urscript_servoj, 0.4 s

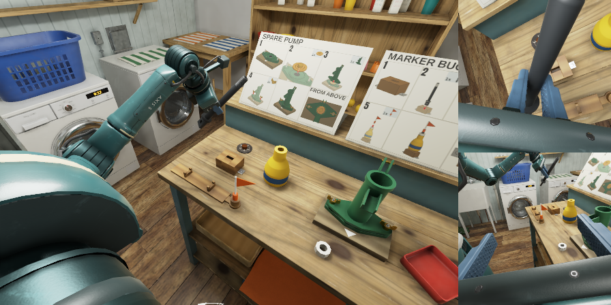R joints -19 30 42 124 -52 91 -68, 287 -269 315, 26 96 -7, 96 -24 16, 110. L joints 38 53 -12 95 -129 86 -28, 566 435 278, 59 2 -80, -50 -77 -39, 19. Torso joints 483. Base. Head 36 40. Camera 98 50 601, 62 45 -64, 59 -81 0
servoj([-0.3313, 0.5303, 0.7281, 2.1655, -0.9137, 1.5799, -1.1829]) # right
rq_move(0) # right
servoj([0.6648, 0.9208, -0.2072, 1.6586, -2.2548, 1.4935, -0.4948]) # left
rq_move(212) # left
set_torso([0.483])
set_base([0.000, 0.000, 0.0000])
set_head([0.6276, 0.6981])

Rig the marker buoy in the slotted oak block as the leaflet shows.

servoj([0.4255, 0.8913, -0.0275, 1.7538, -2.3123, 1.2824, -0.2713]) # left
rq_move(254) # left
set_base([0.000, 0.000, 0.0003])
